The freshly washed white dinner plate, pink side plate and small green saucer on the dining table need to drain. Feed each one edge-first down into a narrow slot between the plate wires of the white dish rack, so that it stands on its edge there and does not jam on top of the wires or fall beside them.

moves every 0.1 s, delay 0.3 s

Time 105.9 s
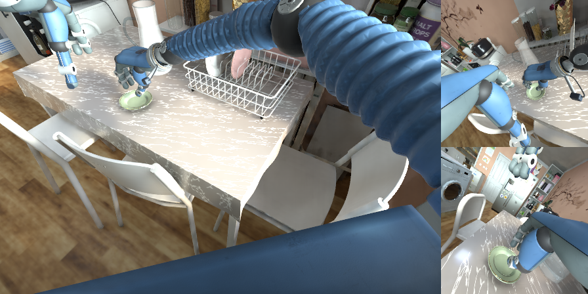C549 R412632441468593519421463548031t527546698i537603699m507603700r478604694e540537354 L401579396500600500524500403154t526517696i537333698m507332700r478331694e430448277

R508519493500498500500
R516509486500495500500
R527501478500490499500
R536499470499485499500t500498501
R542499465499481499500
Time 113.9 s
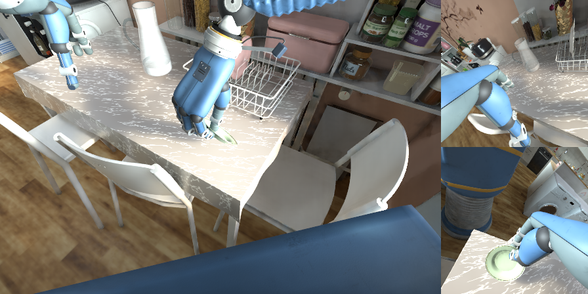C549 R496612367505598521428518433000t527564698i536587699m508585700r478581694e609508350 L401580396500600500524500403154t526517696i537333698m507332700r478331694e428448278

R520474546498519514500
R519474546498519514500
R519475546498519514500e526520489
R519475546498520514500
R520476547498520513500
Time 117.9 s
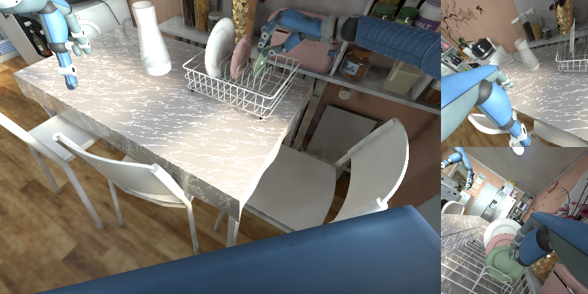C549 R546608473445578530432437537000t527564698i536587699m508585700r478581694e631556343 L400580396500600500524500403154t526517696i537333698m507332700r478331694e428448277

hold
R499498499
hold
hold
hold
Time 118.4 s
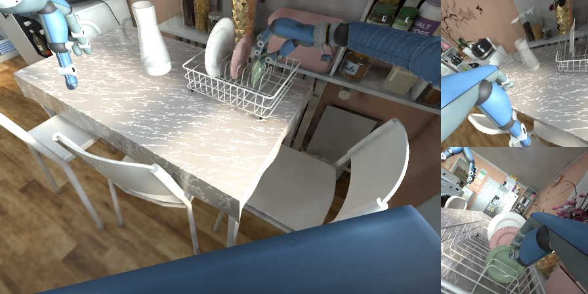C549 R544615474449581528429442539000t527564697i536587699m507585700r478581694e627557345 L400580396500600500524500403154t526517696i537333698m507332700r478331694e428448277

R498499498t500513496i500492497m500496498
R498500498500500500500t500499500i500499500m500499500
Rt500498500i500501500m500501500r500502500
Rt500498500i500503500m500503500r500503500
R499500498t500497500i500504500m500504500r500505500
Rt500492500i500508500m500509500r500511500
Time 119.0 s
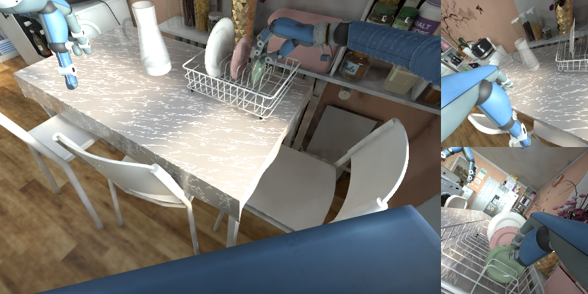C549 R544615475449581528429442539000t527563698i536588700m507586700r478581694e627557345 L400580396500600500524500403154t526517696i537333698m507332700r478331694e428448277

Rt500487500i500514500m500515500r501513499
Ri500510500r501510499
Rr500511500
hold
R500495498t500496500i501503500m500503500r500508501
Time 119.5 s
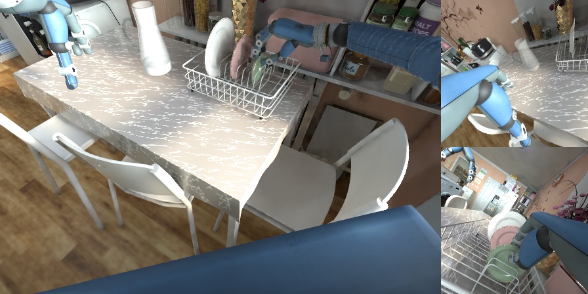C549 R544616475449582528429442539023t527551698i536601700m507599700r478595693e626557345 L400580396500600500524500403154t526517696i537333698m507332700r478331694e428448277

R501484497t500488500i501511500m500511499r500513500
R504471495t500485500i500514500m500514499r500514500
R507456491e508486498
R509448487i500505500e514480493
R509444478
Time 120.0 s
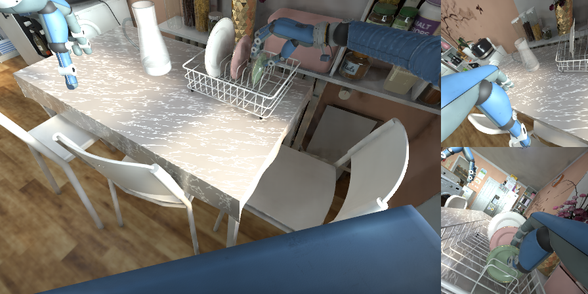C549 R544614475449581528429442539044t526540698i537610700m507610699r478611694e628555345 L400580396500600500524500403154t526517696i537333698m507332700r478331694e428448277

R510446469r500501500
R509448458
R510450451
R509453448
R508457450
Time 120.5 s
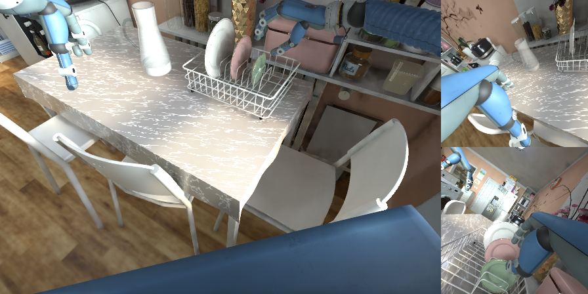C549 R547597469450582528429443540060t526532698i537618700m507618699r478618694e638547339 L400580396500600500524500403154t526517696i537333698m507332700r478331694e428448277

R506465459
R504475470
R502486483
hold
hold
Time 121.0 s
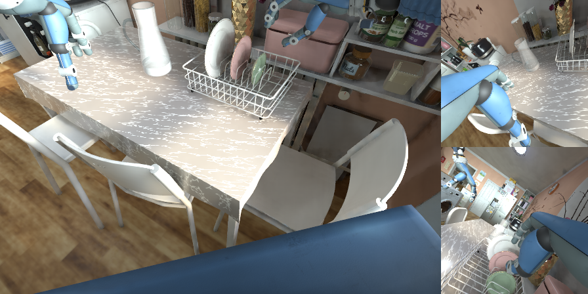C549 R552578450450581530429442540060t527532698i537618700m507618699r478619694e656536324 L400580396500600500524500403154t526517696i537333698m507332700r478331694e427448278

hold
hold
R499497498
hold
hold
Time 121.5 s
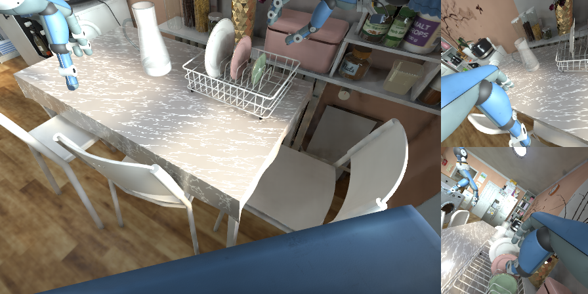C549 R552576446449582528429442540060t527532698i537618700m507618699r478619694e658535321 L400580396500600500524500403154t526517696i537333698m507332700r478331694e427448278

hold
hold
hold
hold
hold
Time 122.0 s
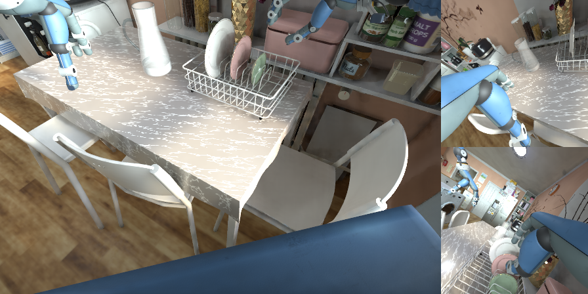C549 R552575446449582528429442539060t527532698i537618700m507618699r478619694e658535322 L400580396500600500524500403154t526517696i537333698m507332700r478331694e427448278

hold
hold
hold
hold
hold
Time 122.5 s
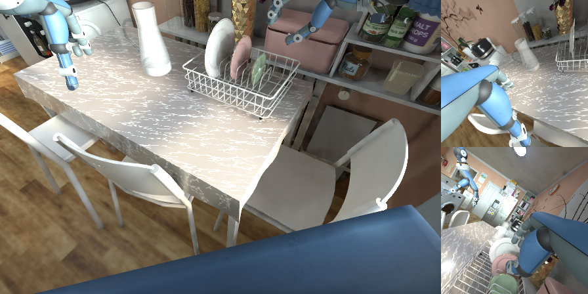C549 R552575446449582528429442539060t527532698i537618700m507618699r478619694e658535322 L400580396500600500524500403154t526517696i537333698m507332700r478331694e427448278

done
